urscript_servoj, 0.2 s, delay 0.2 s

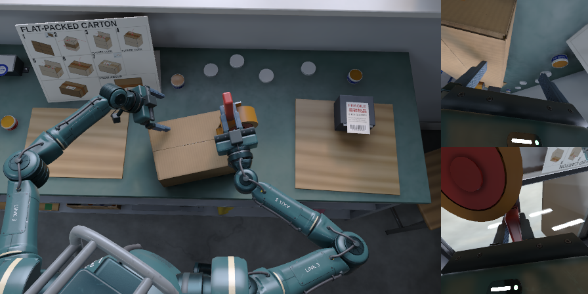R joints 38 63 -59 126 -31 -44 90, 535 -212 317, 97 23 3, -22 97 -6, 22. L joints 76 15 -90 55 106 -53 -48, 603 0 134, 11 -55 -83, 98 21 0, 110. Torso joints 488. Base. Camera 123 -194 1265, 30 0 -95, 1 -100 0
servoj([0.6605, 1.1078, -1.0249, 2.1962, -0.5356, -0.7600, 1.5752]) # right
rq_move(204) # right
servoj([1.3208, 0.2658, -1.5781, 0.9610, 1.8563, -0.9284, -0.8360]) # left
rq_move(0) # left
set_torso([0.488])
set_base([0.000, 0.000, 0.0000])

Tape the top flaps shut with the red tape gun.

servoj([0.6762, 1.0270, -1.0601, 2.2132, -0.5204, -0.8361, 1.4662]) # right
rq_move(254) # right
servoj([1.3010, 0.2558, -1.5749, 0.9373, 1.8506, -0.9177, -0.8530]) # left
set_base([0.000, 0.000, -0.0002])
